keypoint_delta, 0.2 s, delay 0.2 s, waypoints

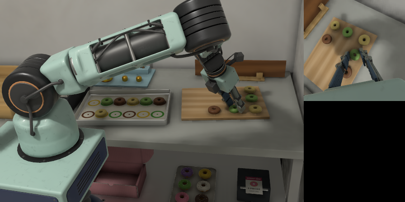R 231 625 1065, 39 87 31, 62 1 -79, 39. Camera 664, -4 49 87, 100 8 0

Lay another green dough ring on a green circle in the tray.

R500494500503500496497500504
